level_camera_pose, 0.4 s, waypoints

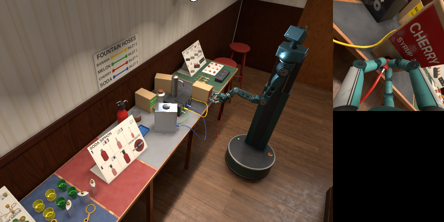R 497 1371 1856, -81 44 38, 27 -30 92, 10, tips 0 -15 150, 6 4 146, -15 9 150. Base. Camera 2286, 3 64 77, 100 -4 0
R624843714419544538527470592010t500500500i500500500m500500500 B500500500

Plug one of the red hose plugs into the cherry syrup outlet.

R621844715420544540526466590014t499528481i481489485m532476470
